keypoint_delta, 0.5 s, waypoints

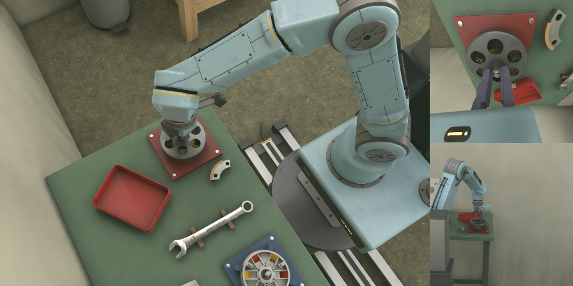R -67 789 360, 0 100 0, 66 0 -75, 16. Camera 1692, 0 92 39, 100 -1 0

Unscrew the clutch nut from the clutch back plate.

R503499508502499469494500532
